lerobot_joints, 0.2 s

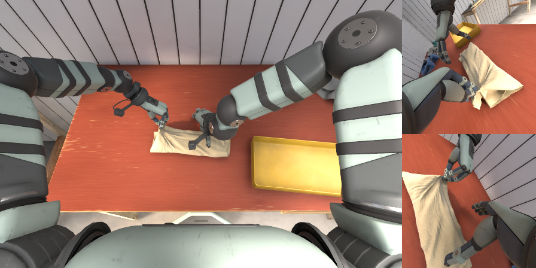R joints 113 6 46 117 36 33 -10, 443 -2 927, -1 4 -100, 93 37 0, 81, tips 13 -22 97, 18 100 98, 3 101 99, -10 101 96. L joints 105 25 26 79 -3 -48 -95, 482 150 902, -24 0 -97, 1 100 0, 0, tips 11 -39 103, 19 -42 106, 3 -42 107, -11 -38 102. Torso joints 802. Base. Head 0 62. Camera 120 0 1516, 47 0 -88, 0 -100 0
{"right_j1.pos": 113.2, "right_j2.pos": 6.4, "right_j3.pos": 45.8, "right_j4.pos": 117.3, "right_j5.pos": 35.6, "right_j6.pos": 32.8, "right_j7.pos": -9.9, "right_grip.pos": 100, "right_thumb_x.pos": 12.7, "right_thumb_y.pos": -21.7, "right_thumb_z.pos": 96.7, "right_index_x.pos": 17.9, "right_index_y.pos": 99.9, "right_index_z.pos": 98.0, "right_middle_x.pos": 2.8, "right_middle_y.pos": 101.1, "right_middle_z.pos": 98.9, "right_ring_x.pos": -10.3, "right_ring_y.pos": 101.2, "right_ring_z.pos": 95.7, "left_j1.pos": 105.3, "left_j2.pos": 24.9, "left_j3.pos": 26.0, "left_j4.pos": 79.0, "left_j5.pos": -2.9, "left_j6.pos": -48.3, "left_j7.pos": -95.3, "left_grip.pos": 0, "left_thumb_x.pos": 11.1, "left_thumb_y.pos": -38.9, "left_thumb_z.pos": 103.2, "left_index_x.pos": 18.9, "left_index_y.pos": -42.5, "left_index_z.pos": 105.7, "left_middle_x.pos": 2.5, "left_middle_y.pos": -41.7, "left_middle_z.pos": 107.2, "left_ring_x.pos": -10.5, "left_ring_y.pos": -38.1, "left_ring_z.pos": 101.7, "t1.pos": 802.4, "forward.pos": 0.0, "left.pos": 0.0, "turn_left.pos": 0.0, "pan.pos": 0.1, "tilt.pos": 62.0}

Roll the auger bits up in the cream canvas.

{"right_j1.pos": 111.7, "right_j2.pos": -1.1, "right_j3.pos": 49.8, "right_j4.pos": 115.9, "right_j5.pos": 49.5, "right_j6.pos": 34.0, "right_j7.pos": 9.7, "right_grip.pos": 100, "right_thumb_x.pos": 12.6, "right_thumb_y.pos": -21.7, "right_thumb_z.pos": 96.7, "right_index_x.pos": 17.9, "right_index_y.pos": 99.9, "right_index_z.pos": 98.0, "right_middle_x.pos": 2.9, "right_middle_y.pos": 100.9, "right_middle_z.pos": 98.6, "right_ring_x.pos": -10.6, "right_ring_y.pos": 101.1, "right_ring_z.pos": 95.3, "left_j1.pos": 105.2, "left_j2.pos": 24.9, "left_j3.pos": 26.0, "left_j4.pos": 78.9, "left_j5.pos": -2.9, "left_j6.pos": -48.4, "left_j7.pos": -95.3, "left_grip.pos": 0, "left_thumb_x.pos": 19.1, "left_thumb_y.pos": -74.0, "left_thumb_z.pos": 77.7, "left_index_x.pos": 14.3, "left_index_y.pos": -16.3, "left_index_z.pos": 90.0, "left_middle_x.pos": 5.1, "left_middle_y.pos": -26.4, "left_middle_z.pos": 97.9, "left_ring_x.pos": -10.5, "left_ring_y.pos": -38.9, "left_ring_z.pos": 101.7, "t1.pos": 802.8, "forward.pos": -0.1, "left.pos": 0.0, "turn_left.pos": 0.0, "pan.pos": 0.2, "tilt.pos": 61.9}
